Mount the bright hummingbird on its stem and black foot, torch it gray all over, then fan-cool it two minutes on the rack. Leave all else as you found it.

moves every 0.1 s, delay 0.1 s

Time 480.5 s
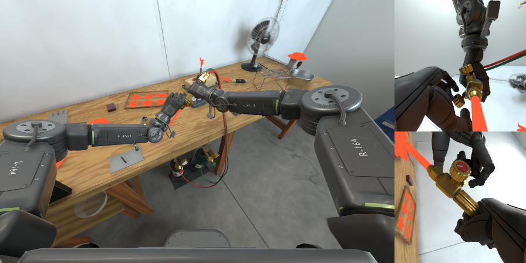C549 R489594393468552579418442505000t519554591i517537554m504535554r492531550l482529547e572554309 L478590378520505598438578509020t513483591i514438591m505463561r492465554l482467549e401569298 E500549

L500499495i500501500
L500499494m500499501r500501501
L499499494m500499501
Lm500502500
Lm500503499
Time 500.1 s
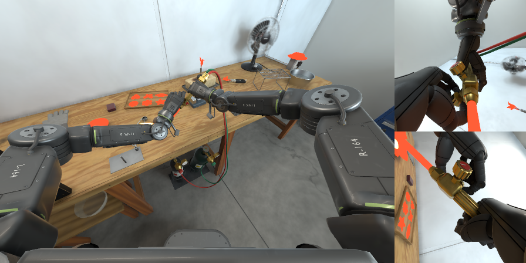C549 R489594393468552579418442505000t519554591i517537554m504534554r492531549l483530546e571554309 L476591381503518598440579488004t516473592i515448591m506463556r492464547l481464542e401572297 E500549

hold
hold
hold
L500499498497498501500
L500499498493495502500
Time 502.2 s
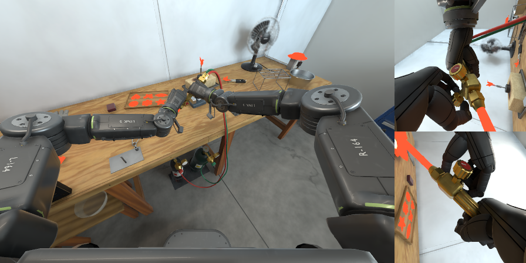C549 R489594393468552579418443505000t519554591i517537554m504534554r492531549l483530546e571554309 L476592381483543589439566456004t516472593i515449590m506463556r492464547l481464542e403565300 E500549

hold
hold
hold
hold
L500500499497498501500
L500500499494496502500
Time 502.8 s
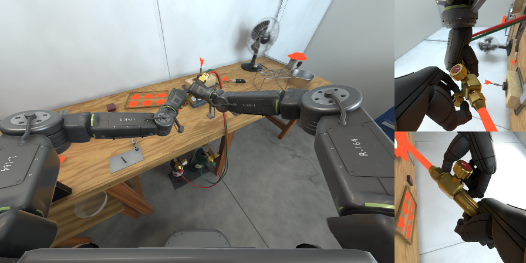C549 R489594393468552579418443505000t519554591i517537554m504534554r492531549l483530546e571554309 L476592381481545588439564454004t517472593i515449590m506463556r492464547l481464542e404564300 E500549

L500499499492494503500
L500499498491494503500
L500499498493495502500
hold
hold
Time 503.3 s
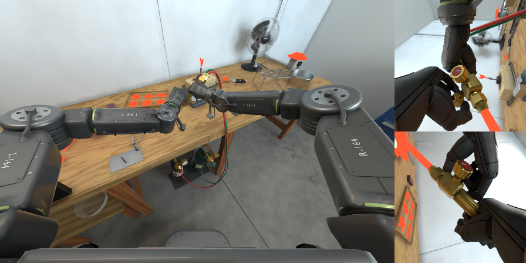C549 R489594393468552579418443505000t519554591i517537554m504534554r492531549l483530546e571554309 L475592381474551582440558445004t517473593i515450589m506463556r492464547l481464542e406562302 E500549

hold
hold
hold
Lt501488493i502509495m500501502
L499499498t500500499i500501500m500499501
L500498496t500501499i500499500
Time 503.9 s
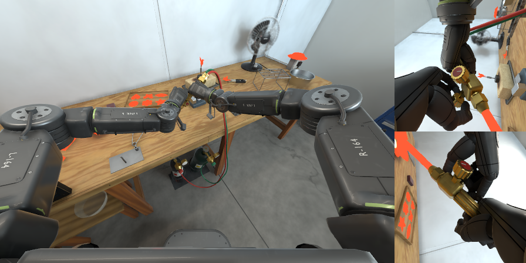C549 R489594393468552579418443505000t519554591i517537554m504534554r492531549l483530546e571554309 L476592380474552581441557444004t517474594i516450589m506463555r492464547l481464542e406561302 E500549

L500498495t500501499i499498500m500500501
L501497494t500501499
L501496494t500502500i500499500e499494500
L501496494t499509498i499493500m500500502r500501503l500501503e499494500
L501496494t497510498i498488500m499500504l500501502e499495500
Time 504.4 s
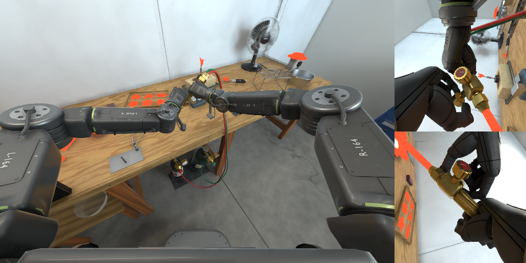C549 R489594393468552579418442505000t519554591i517537554m504535554r492531549l483530546e572554309 L476591379474553581441557443010t517477593i515445590m506463556r492464547l481464542e406561302 E500549

Lt497506499i498489501m499500505r500501506l500501503e500500500
Lt498501499i499497501r500501504l501502505
L501498498i500503501r500500503
Lm500500501r500500502
hold
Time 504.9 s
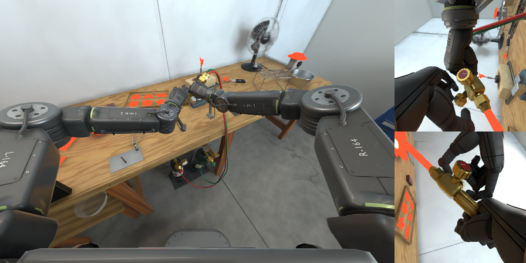C549 R489594393468552579419442505000t519554591i517537554m504535554r492531549l482530546e572554309 L476591378474553581441557443021t514484591i513437591m505463562r492465553l482467549e406560302 E500549

Lr500500501l500500501
Lt500503500i500497500r500500501
L500499498503502499500
L499499498507503499500r500501501
L499500497512506498500
L498500497516508497500
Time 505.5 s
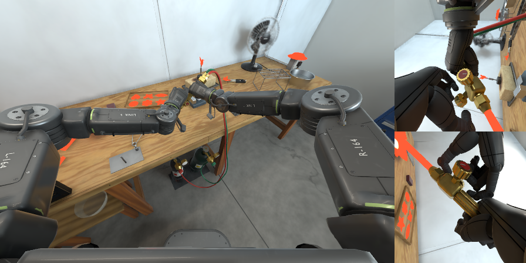C549 R489594393468552579419442505000t519554591i517537554m504535554r492531549l482530546e571554309 L476591378475550583440560447025t514486591i514435591m505463562r492466555l482467550e405561302 E500549

L498501497518510496500
L498502497519510495500t499500500e492521492
L498502497519511494500
L498503497519512494500
L498503498519513494500
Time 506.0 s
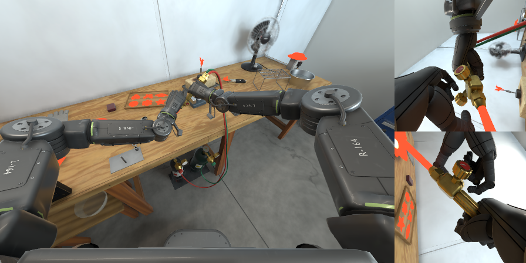C549 R489594393468552579419442505000t519554591i517537554m504535554r492531549l482530546e572554309 L476591378489530595439573470025t513486591i514435591m505463562r492466556l482467550e402568299 E500549

L497503499519513494500e500517496
L498503499516511495500
L499503498513509496500
L500501498508506498500
L500500498
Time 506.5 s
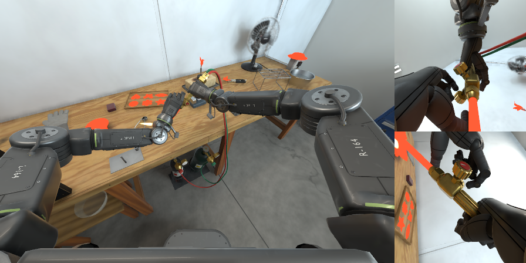C549 R489594393468552579419442505000t519554591i517537554m504535554r492531549l482530546e572554309 L475591378505508600442581496025t513486591i514435591m505463562r492466556l482467550e401574297 E500549

hold
hold
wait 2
L501499501
L501498504
hold
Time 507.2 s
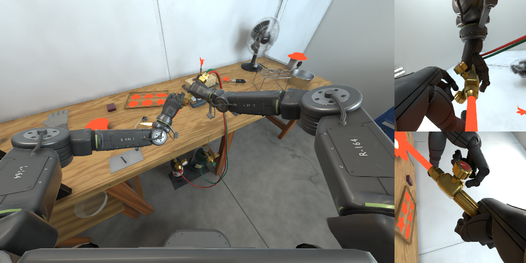C549 R489594393468552579419442505000t519554591i517537554m504535554r492531549l482530546e572554309 L475591379506507600442581498025t513486591i514435591m505463562r492466556l482467550e402574297 E500549

hold
hold
hold
Lt501498500i500503500
Lt501495500i500505500
hold
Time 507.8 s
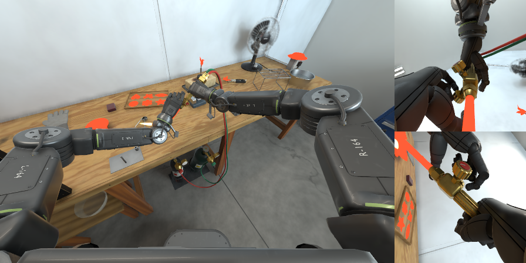C549 R489594393468552579419442505000t519554591i517537554m504535554r492531549l482530546e572554309 L475591380506507600442581498023t513485591i514436591m505463562r492466556l482467550e402574297 E500549

Li500505500
Li501505500
Lt500499500i500499500
Lt500497500i500499500
Lt501496500
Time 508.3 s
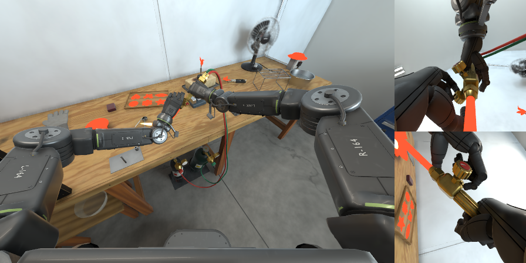C549 R489594393468552579418442505000t519554591i517537554m504535554r492531549l482530546e572554309 L475591380506507600442581498017t514481591i514440592m505463562r492466556l482467550e402574297 E500549

hold
Lt500497500
hold
hold
Lt500498500
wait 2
Lt500502499i500503499
Lt500495496i501510496m500500499r500500498l500500499
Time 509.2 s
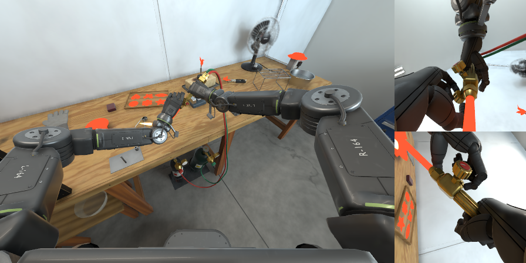C549 R489594393468552579418442505000t519554591i517537554m504535554r492531549l482530546e572554309 L475591380506507600442581498011t514475591i514439592m505463562r492466556l482467550e402574297 E500549

Lt501487493i503517492m500500497l501500498
Lt502481490i504520489r500500497
Lt503484492m500500497l501500498
Lt503483491i504519489m500500497r500500498l500500498
Lt502483491i503520489r500500498l500500498
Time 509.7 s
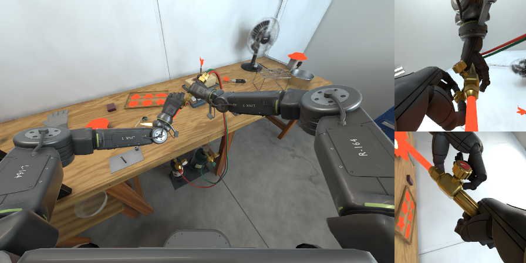C549 R489594393468551580418443505000t519554591i517537554m504535554r492531549l482530546e572554309 L475591380506507600442581498006t515472589i515443591m505463559r492466553l483467548e402574297 E500549

Lm500500497r500500498l500500498
Li504521488r500500498
Lm500500498r500500498l500499498
Lm500500498r500499498
hold
hold
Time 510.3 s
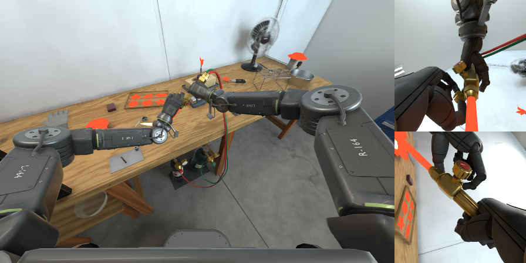C549 R489594393468551580418443505000t519554591i517537554m504535554r492531549l482530546e571554309 L475591380506507600442581498006t514471589i514443592m505463554r492466549l482466544e402574297 E500549

L501498499m500499499r499499499l500499499
L502497499
L503496499
L504495499
L504494499
L504494499
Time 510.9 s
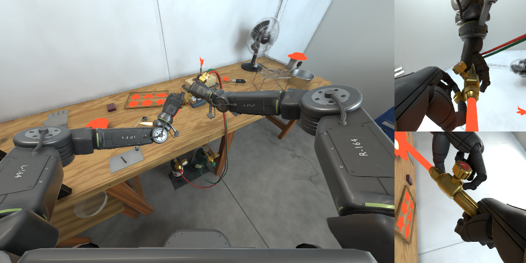C549 R490594393468551580418442505000t519554591i517537554m504535554r492531549l482530546e572554309 L476590380506507600442581498007t514472589i514444592m505462553r491465548l482465543e402574297 E500549

L504495499t503482489i504519488r500499499
hold
hold
L503498499501501500500
hold
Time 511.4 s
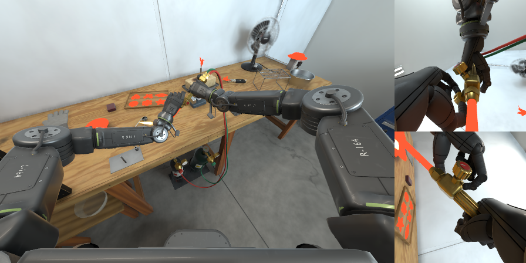C549 R490593393467552579419442505000t519554591i517537554m504535554r492531549l482530546e572554309 L476590380506507600442581498007t514473589i515445591m505462553r492464547l482465543e402574297 E500549

hold
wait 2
L503496499
L503495499
L504493499
L504493498
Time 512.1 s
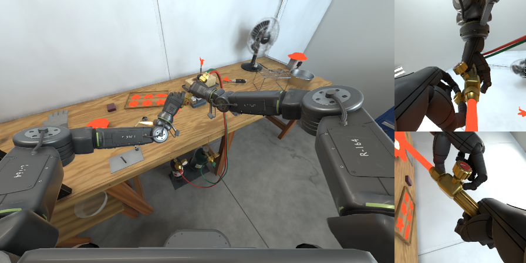C549 R490593393467551579419441505000t519554591i517537554m504535554r492531549l482530546e572554309 L476589380507507600442581498007t514474589i515445591m505462553r492464547l482465543e402574297 E500549

hold
hold
hold
hold
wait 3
L504495500t504479489i503516489
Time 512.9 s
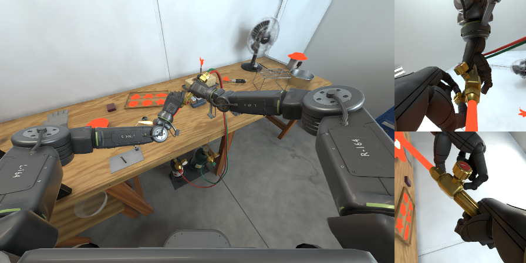C549 R490593393467552579420441505000t519554591i517537554m504535554r492531549l482530546e572554309 L477588379507507600442581498008t514474589i515446591m505462553r492464547l482465543e402573297 E500549

L504493500
L505492500
L505491499
L505490499i503515491
L505490499
hold
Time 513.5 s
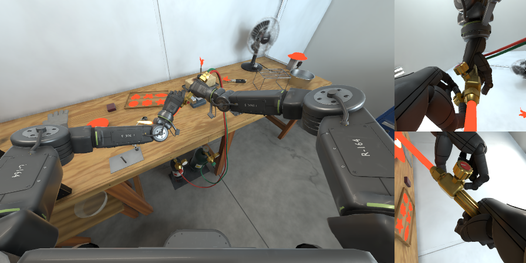C549 R490592393466552578420441505000t519554591i517537554m504535554r492531549l482530546e573554309 L477587380507507600442581498008t514475590i515447590m505462553r492464547l482465543e402573297 E500549

L505492500
hold
hold
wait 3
Lt503479489i503515491m500503504
hold
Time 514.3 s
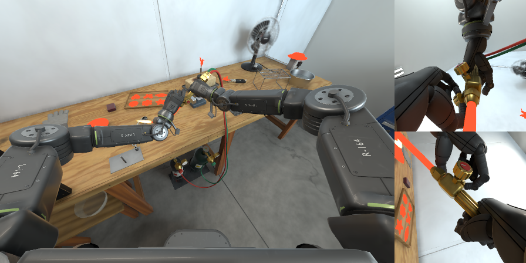C549 R490592393465552578420440505000t519554591i517537554m504535554r492531549l482530546e573554309 L477587380507507600441581499008t514475590i515448590m505462553r492464547l482465543e402573297 E500549

Lm500503504
Lm500503503
Lm500503503
Lm500503504
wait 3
Li502507502m500500507
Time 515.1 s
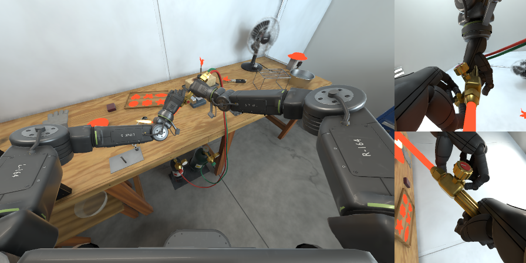C549 R490592393466552578420440505000t519554591i517537554m504535554r492531549l482530546e573554309 L477587380507507600441581499004t514475590i515448590m505469561r492464547l482465543e402573297 E500549

Lm500498509
Lm500497510
L504494500m500496510
Li501507498m499495511
Li501507499
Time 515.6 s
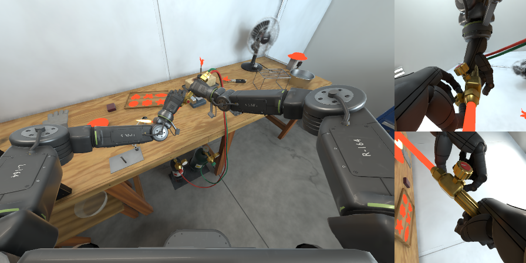C549 R490592393465553578420440505000t519554591i517537554m504535554r492531549l482529546e573554309 L477587379507507600442581499003t514475591i517448595m506470566r492464547l482465543e402573297 E500549

hold
Rm501499500r499501500
Rm502498500r499501499
Rm502498499
Rr499503498
Rm500500498r500504499
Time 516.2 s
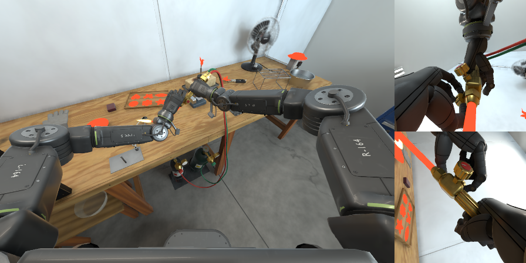C549 R490592393466553578420440505000t519554591i517537554m506533554r491530549l482529546e573554309 L477587379507506600442581499004t514475591i518448597m505469568r492464547l482465543e402573297 E500549

Rm499502499
hold
Lt502483491i500505498m501501500
Rm499501501r499501500 L503498500t501494498i500502500m500500501e505497504
Rr499502499 L501501500t500501500i500499500m500499501
Rm498502501r499503499 L499505499i500498500
Rr499504499 L498507499t500501499i500497500
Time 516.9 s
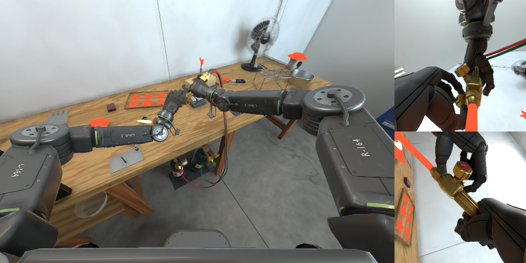C549 R490593393466552578420440505000t519554591i517537554m504534554r492530550l482529546e573554309 L477587379507506600442581499007t514478592i518448597m505469567r492464547l482465543e402572298 E500549

Rm500501499r500504499 L497508499t500501499i500497500
Rm501501498r500504499 L497508499t500505500i500494499m500499500r500501501l500500501
L498506499t499510498i498489496m500497498r500502503l501502502
Lt497511499i497488496m500496496r500501505l500501504
Lt499506499i498493497m500496496l500501503
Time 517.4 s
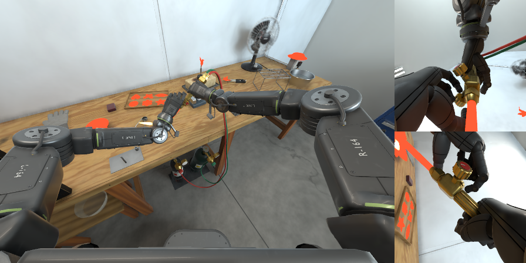C549 R489594393468552579419442505000t519554591i517537554m504534554r492531549l483529546e572554309 L476590379507506600442581499021t514485591i517439594m505466566r492466549l482467544e402574297 E500549

L500500498t500501500i497498498m501497497r500500502
L500499494t501497500m500499499r500500502l500500501
L499498490l500500501
L499498485m500501500r500500502l500500501
Rm500499499r500501500 L498498482r500500502l500500501
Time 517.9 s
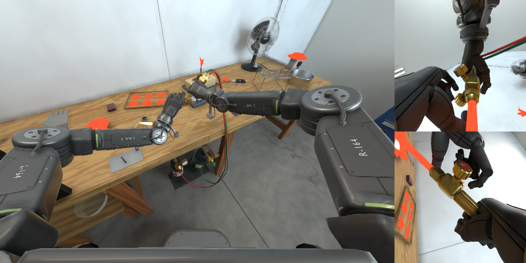C549 R489594393468552579419442505000t519554591i517537554m504534554r492531549l483529546e572554309 L476591378507506600442581499026t513487591i514434592m505463563r492466553l482467548e401574297 E500549

Rm501499499r499501500 L499498479l501500501
Rm501498498r499502499 L499498479l501500501
Rm501499498r498503499 L499498483r500500501l500500501
Rm501500498r499504498 Ll500500501
Rm500502499
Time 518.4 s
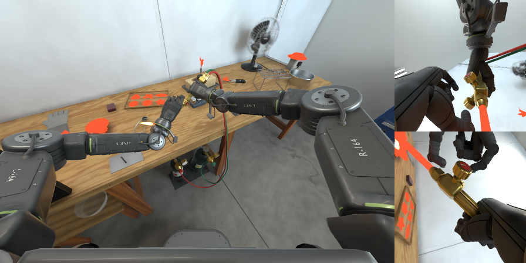C549 R489594393468552579419442505000t519554591i517537554m505532553r491531549l483529546e572554309 L475590371507507600442581499025t513486591i514434592m505464562r492466555l482467549e398574294 E500549

hold
hold
R500497498500500500500m499501501r500501500 L502501489499500500500e499498500
R501496498501500500500 L504504479498501501500
R502494500503501500500m499502502r501502500 L506510473498500506500
R503492502506502501500m499502501r500504499 L508516474498498513500
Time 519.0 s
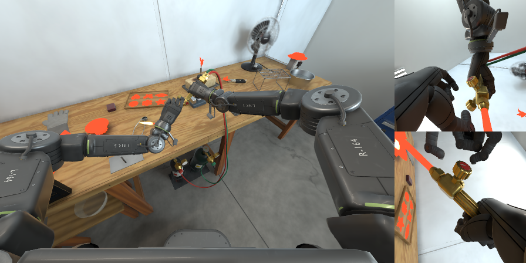C549 R490593393468551580419442505000t519554591i517537554m504534554r492530550l483529546e572554309 L476591367507508599442581498025t513486591i514434592m505464562r492466556l482467550e397574293 E500549

R504491504508502501500m499502500 L508519483500496519500
R504490506509502501500m500501498r499504499 L506519494501494522500
R505490506509503501500 L505517502503493523500e508496508
R504490505509503501500 L503515506504493524500
R505490505508503501500 L503513507506493524500
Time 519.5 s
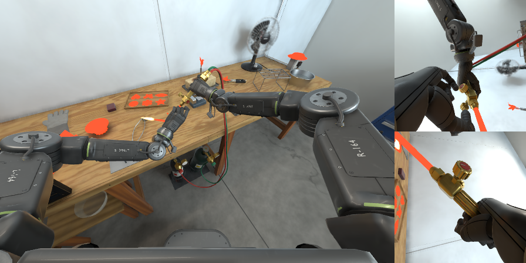C549 R491590396470542586420440501000t519554591i517537554m504535555r492531550l483529546e572555309 L478598364499508600424564494025t513486591i514434592m505464562r492466556l482467550e397574293 E500549

R505490504508503500500 L501512507506493525500
R505491504508503500500 L501511507506494524500
R505492503508503500500 L500510507506494524500
R504492503508503500500 L500508507507494524500e509494508
R504493503508503500500 L499508507507494524500e509493508
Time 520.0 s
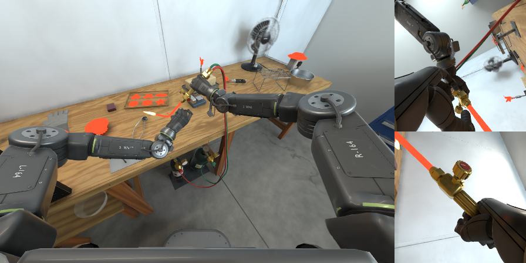C549 R493587399473531591420440497000t519554591i517537554m504534554r492531550l483529546e571557309 L478602367489498599408538491025t513486591i514434592m505464562r492466556l482467550e400573296 E500549

R504493503508503499500 L499507506507494524500e511493509
R504493502508503499500 L499506506507495524500
R504494502507503499500 L499506506508495524500
R504494501507503499500 L499505506508495525500
R503495501507503499500e494502502 L499504506508495524500
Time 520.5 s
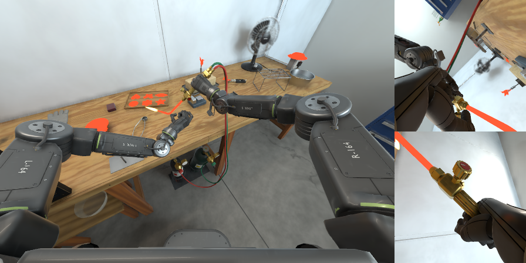C549 R494585400477521595420440494000t519554591i517537554m504534554r492531550l483529546e571559310 L477605370485484598401508486025t513486591i514434592m505464562r492466556l482467550e403570299 E500549

R503495500507503499500 L498504506508495524500
R503496500507502499500 L499504504508496524500
R503496500507502499500 L498503503508496524500
R502497499507502498500 L498502502508496524500e503500502
R501497499507503498500 L498501502509496524500
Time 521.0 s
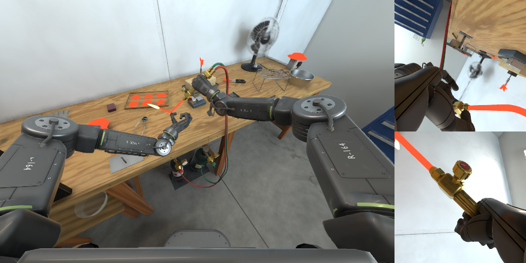C549 R496584401481511598419442490000t519554591i517537554m504534554r492531550l483529546e570561310 L477607372487467594405475479025t513486591i514434592m505464562r492466556l482467550e406568301 E500549

R500497498506503498500 L498502502509496524500
R500497498506503498500 L498501502509497524500e503500502
R500498498506502498500 L498501501508497524500e501503500
R500499498506502498500 L498501501508497523500
L498501500506498517500
